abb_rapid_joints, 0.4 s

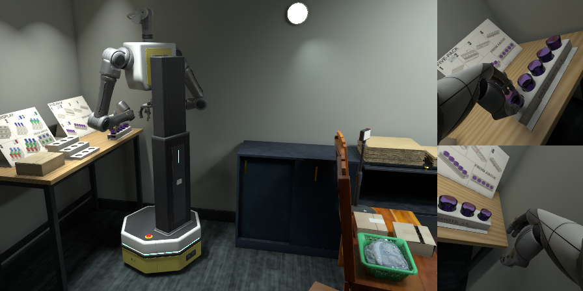R joints -17 33 -27 124 -12 -54 45, 445 -293 110, 21 0 -98, 98 -1 21, 53, tips 13 16 134, 26 85 135, 7 85 135, -11 44 71. L joints 10 17 -68 105 -30 -77 74, 451 3 68, 18 0 -98, -98 3 -18, 33, tips 15 -26 134, 26 -75 135, 7 -75 135, -11 -47 60. Torso joints 880. Base. Camera -1585 1520 665, 56 -78 -28, -81 -59 1
T_ROB_R: MoveAbsJ [-16.6,33.3,-27.2,124.1,-11.5,-53.5,44.9], vmax, fine, tool0;
T_ROB_R: g_MoveTo 53.2;
T_ROB_R: Set_thumb [12.9,16.1,134.2];
T_ROB_R: Set_index [25.9,85.5,134.9];
T_ROB_R: Set_middle [7.1,85.4,135.0];
T_ROB_R: Set_ring [-10.7,43.8,71.1];
T_ROB_L: MoveAbsJ [10.4,16.8,-68.2,104.5,-30.0,-77.4,74.4], vmax, fine, tool0;
T_ROB_L: g_MoveTo 32.7;
T_ROB_L: Set_thumb [14.6,-26.3,133.8];
T_ROB_L: Set_index [26.2,-75.3,135.1];
T_ROB_L: Set_middle [7.2,-75.0,134.7];
T_ROB_L: Set_ring [-10.6,-46.6,60.3];
Set_torso [880.3];
Set_base [0.0,0.0,0.0];

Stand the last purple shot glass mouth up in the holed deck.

T_ROB_R: MoveAbsJ [-16.5,33.3,-27.2,124.0,-11.5,-53.5,44.9], vmax, fine, tool0;
T_ROB_R: Set_thumb [13.0,16.6,133.5];
T_ROB_R: Set_index [25.9,85.6,134.9];
T_ROB_L: MoveAbsJ [10.1,16.8,-68.3,102.2,-30.5,-75.3,75.7], vmax, fine, tool0;
T_ROB_L: g_MoveTo 17.1;
T_ROB_L: Set_thumb [15.7,-55.6,124.2];
T_ROB_L: Set_index [23.7,-61.0,131.3];
T_ROB_L: Set_middle [6.3,-62.1,130.7];
T_ROB_L: Set_ring [-10.6,-46.0,60.4];
